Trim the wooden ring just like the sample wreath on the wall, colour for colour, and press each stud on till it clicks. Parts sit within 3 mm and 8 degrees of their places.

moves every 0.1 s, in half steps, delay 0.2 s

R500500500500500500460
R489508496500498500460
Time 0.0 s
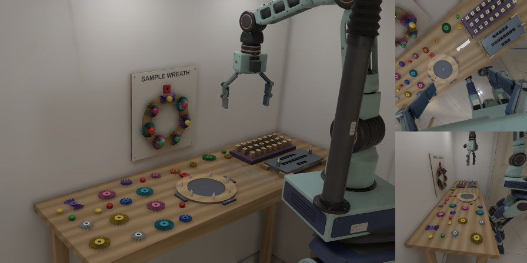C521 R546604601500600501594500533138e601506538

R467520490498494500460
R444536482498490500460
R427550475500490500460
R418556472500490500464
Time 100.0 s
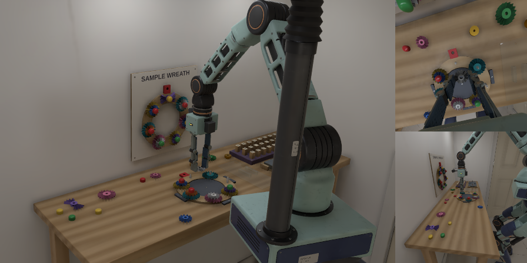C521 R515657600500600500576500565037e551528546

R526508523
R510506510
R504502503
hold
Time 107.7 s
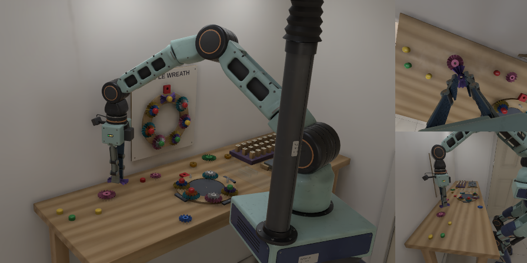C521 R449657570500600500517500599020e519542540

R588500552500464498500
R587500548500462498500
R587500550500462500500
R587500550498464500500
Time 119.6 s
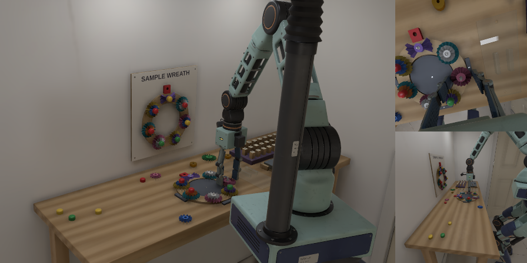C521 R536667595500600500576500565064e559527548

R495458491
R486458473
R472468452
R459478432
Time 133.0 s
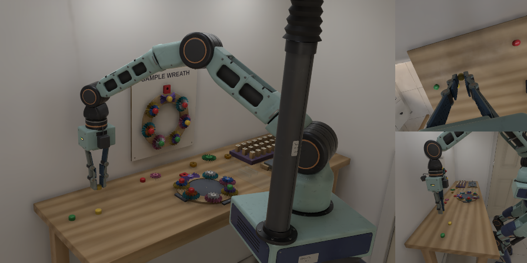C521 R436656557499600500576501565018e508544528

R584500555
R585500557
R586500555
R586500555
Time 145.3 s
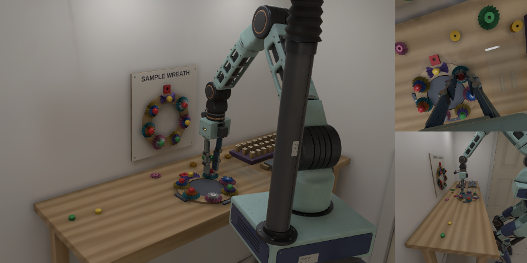C521 R521663606498600503576500565029e553530550

R479472482
R459484469
R436494450
R421498440500500500503
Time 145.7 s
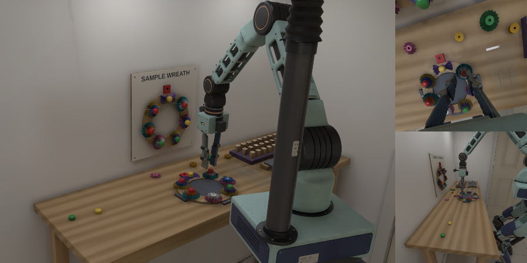C521 R517657602498600503576500565029e552527546

R414500434
R418502437498500500500
R418502437
R416500437
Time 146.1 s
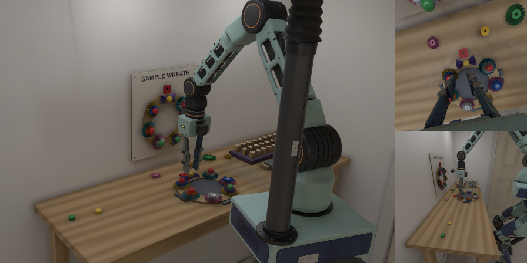C521 R499657589498600503576500565032e543526540

R416500437
R416500435498500498500
R418500437
R414500436
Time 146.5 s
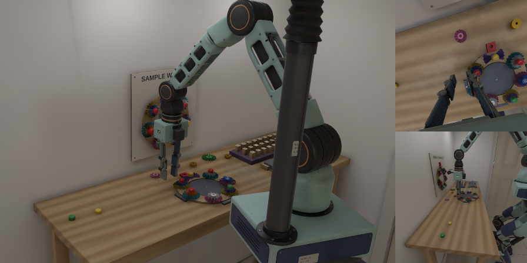C521 R481657575499600502576500565032e533527534

R416500435
R416500437
R416500437498498500500
R416502437
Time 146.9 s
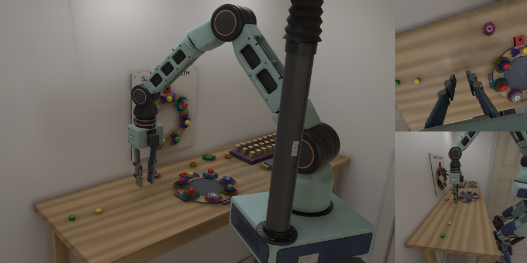C521 R462657560499600502576499565032e522530528

R416500435
R418504437
R426518445498500500500
R442528458
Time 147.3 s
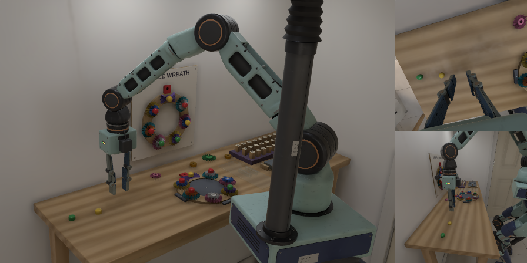C521 R443657546500600501576499565032e512537523

R460528471
R477520482
R491510492
hold
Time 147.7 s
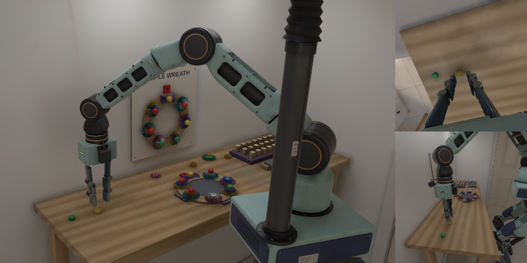C521 R434662539501600500576499565032e504544520

hold
R500500502
hold
R500510500
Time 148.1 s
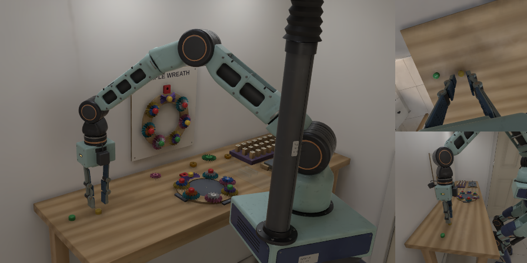C521 R434663539500600500576500565032e504544520

R500522500
R500528500
R500526500
R500518500
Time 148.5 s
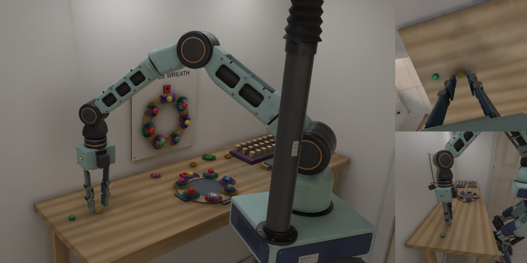C521 R434667539500600500576500565032e503546521

R500510500
hold
hold
R500500502500500500468
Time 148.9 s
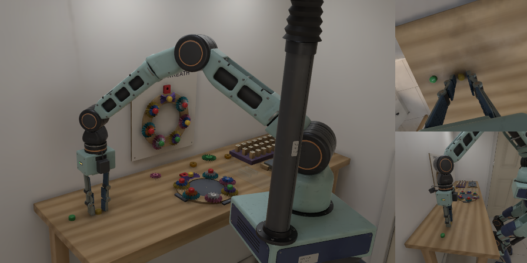C521 R434669539500600500576500565032e502547521

hold
hold
hold
hold
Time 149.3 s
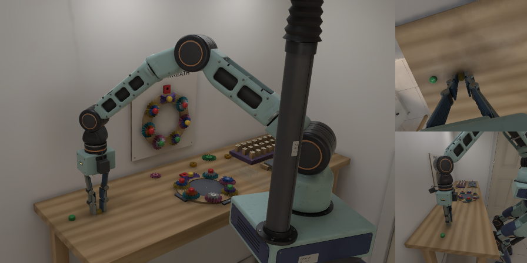C521 R434669540500600500576500565019e502547521

hold
R500498498
R500480498
R502458500
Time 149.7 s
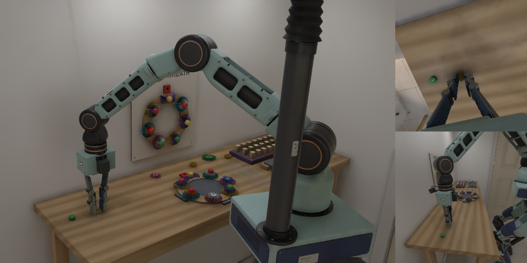C521 R434669539500600500576500565018e502547521

R515448509
R533452518
R556464530
R576476542
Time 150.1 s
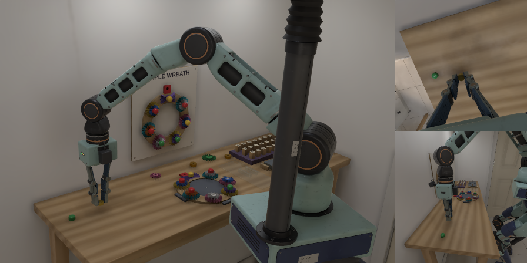C521 R437659541500600500576500565018e507540521

R587488548
R589496548
R589500548
R587500548
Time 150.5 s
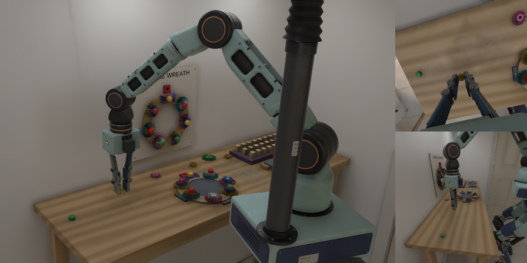C521 R455656551499600500576500565018e519531525

R587500548
R589500550
R589500550
R589500548
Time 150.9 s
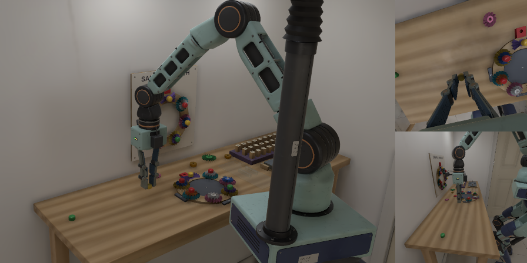C521 R475656562500600500576500565018e529525529

R589500548
R591500548
R589500550
R589500548
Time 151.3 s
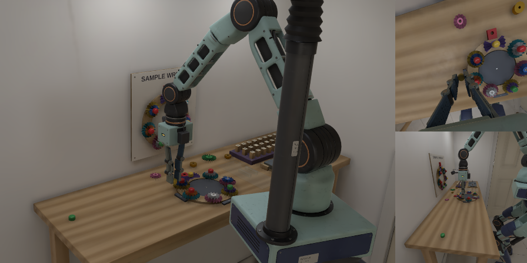C521 R494656572500600500576500565018e539522532

R587500548
R587500548
R589500550
R589500550
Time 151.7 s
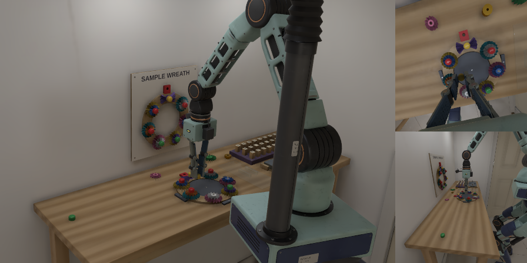C521 R514656583500600500576500565018e549521536

R582504545
R570510539
R550510529
R531510518
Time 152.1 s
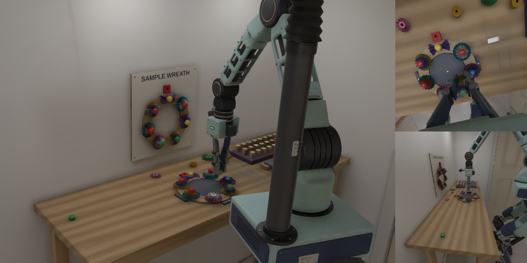C521 R531657592500600500576500565018e557521540

R517506507
hold
hold
hold
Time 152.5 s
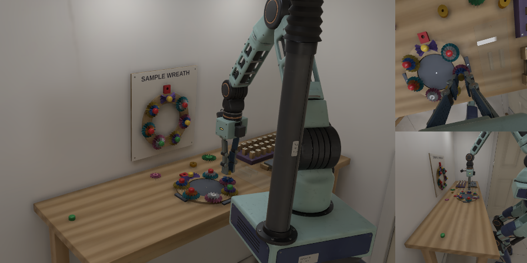C521 R536658595500600500576500565018e559522542

R498508500
R498514500
R500518502
R500518502
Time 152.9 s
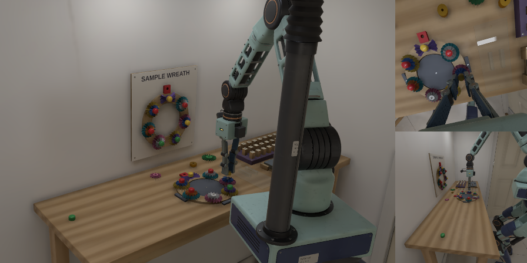C521 R536660595501600500576500565018e558523543

R500518500
R500516498
R500518498
R500526500
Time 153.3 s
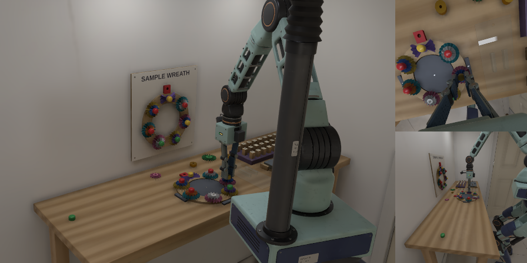C521 R536663595500600500576499565018e558524545

R500528500
R500526500
R500514498
R500504498
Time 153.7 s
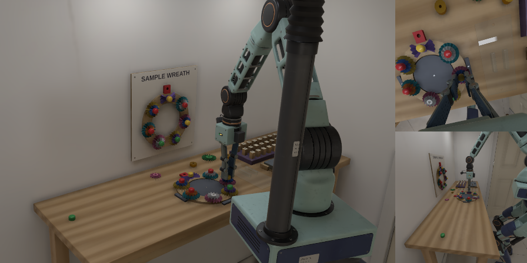C521 R536664595501600500576499565018e557525545

R500502498
hold
hold
R500500498500500502511
hold
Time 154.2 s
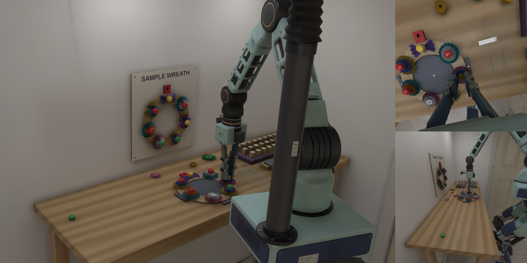C521 R536664595500600500576499565018e558525545

R500500500
hold
R500490502
R500470500
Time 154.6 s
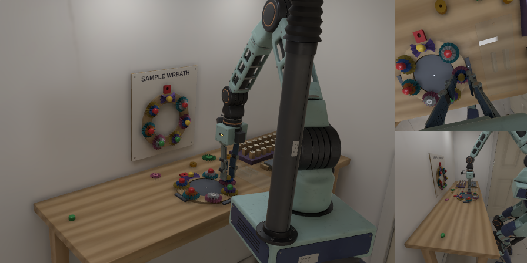C521 R536664595500600500576500565029e558525545

R491462494
R472472483
R446488470
R424496458498500498500
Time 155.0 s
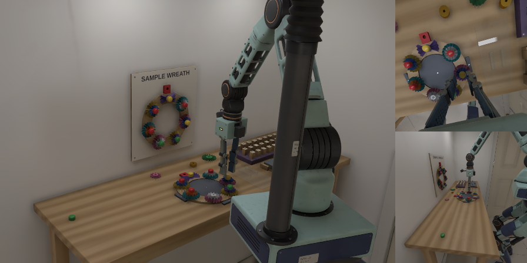C521 R533657593499600500576500565029e558521541

R409498450
R405500449
R404500447
R406500447
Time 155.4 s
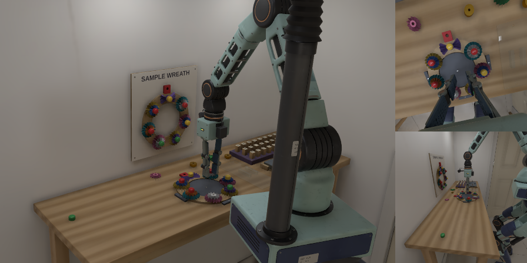C521 R515657583501600500576500565029e549521536

R406500447
R405500449
R404500447
R406502447
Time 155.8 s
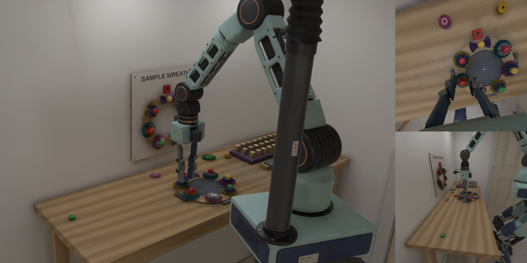C521 R494657572501600500576500565029e539522532

R407500449
R405500449
R404500447
R406502447
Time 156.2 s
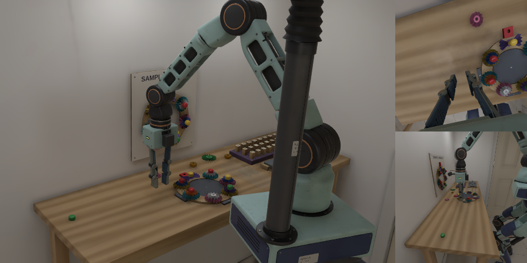C521 R473657560501600500576500565029e528526528

R406500447
R404500447e452532486
R405500449
R405500449
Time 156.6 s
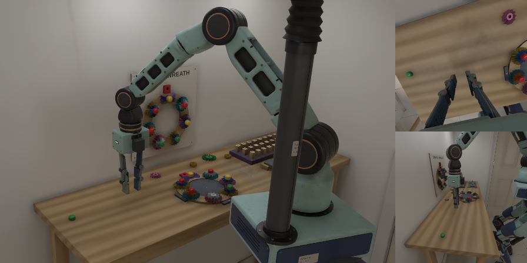C521 R452657549501600500576500565029e516533524

R404500447
R408502447
R413508452
R418520455
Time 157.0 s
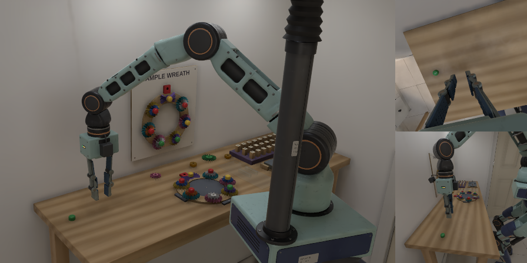C521 R432657537501600500576500565029e505543519

R435528466
R459528479
R480520488
R492510497
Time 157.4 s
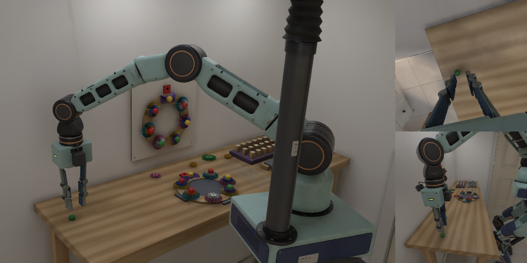C521 R417662530501600500576499565029e495555515

hold
hold
hold
R500510500
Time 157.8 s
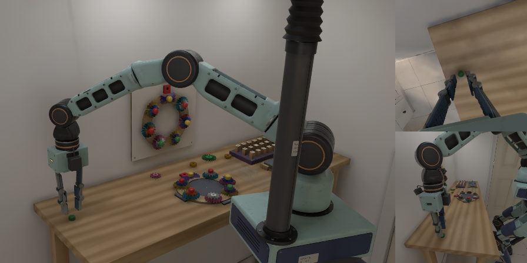C521 R417663529500600500576500565029e495556515

R500520500
R500528500
R500526500
R500518500
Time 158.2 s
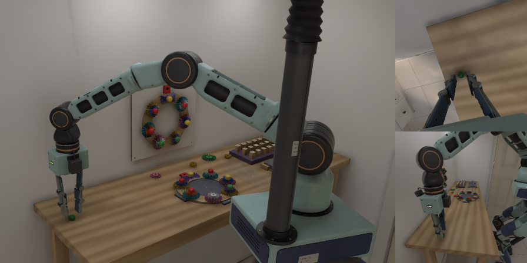C521 R417667529500600500576500565029e494558515

hold
R500502500
R500502500500500500471
hold
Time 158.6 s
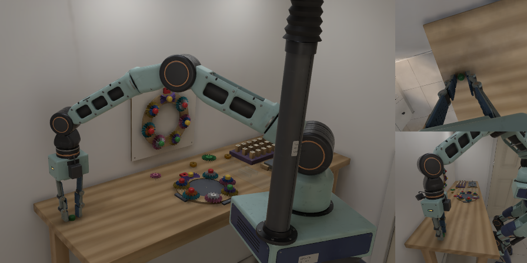C521 R416669529500600500576500565029e493559515

hold
hold
hold
hold
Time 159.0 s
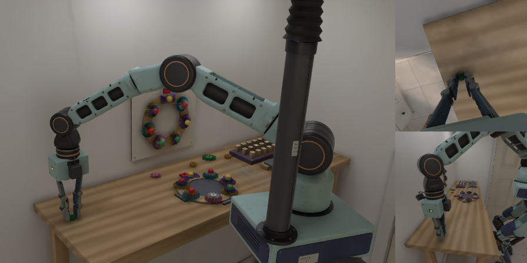C521 R416669529500600500576500565019e493559515

R500496500
R500476500
R504454501
R519448505
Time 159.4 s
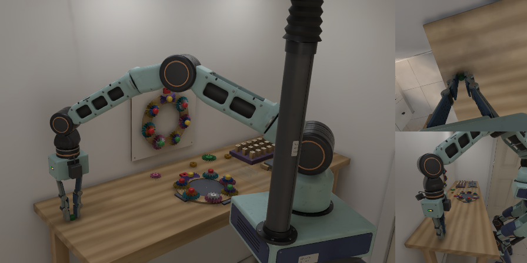C521 R416667529500600500576500565019e494558515

R542452513
R571466524
R592478530
R602492534
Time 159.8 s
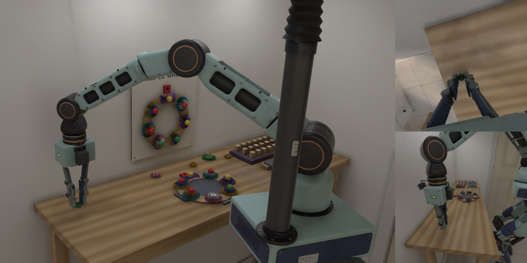C521 R425657532499600500576500565019e501545516

R604498534
R602500534
R602498534
R604500534
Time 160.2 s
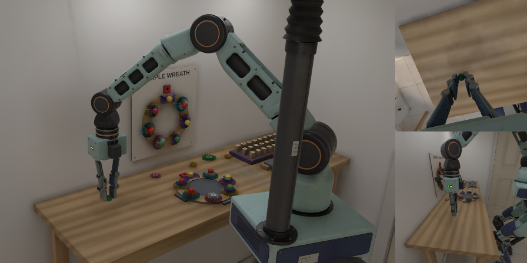C521 R447656539499600500576501565019e514532520

R601500536
R603500536
R604500534
R602500534
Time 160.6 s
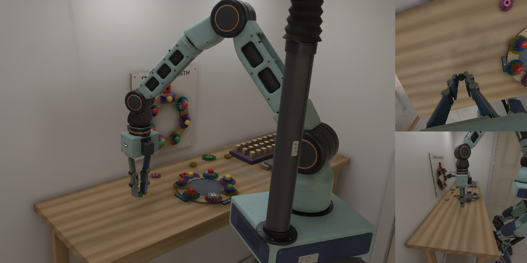C521 R470656547499600500576501565019e527524522

R602500534
R600500534
R600500534
R602500534
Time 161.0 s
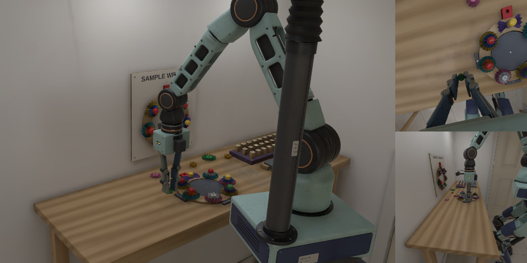C521 R492656554499600500576501565019e539518524

R600500534
R590504530
R577508525
R554510517
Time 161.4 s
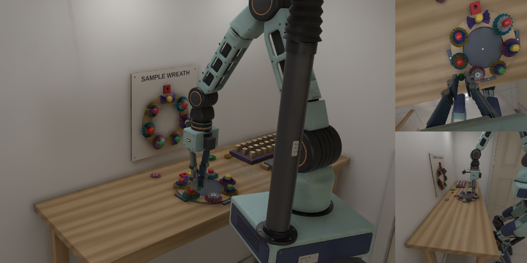C521 R514657562499600500576501565019e549515526

R532510512
R515506505
hold
hold
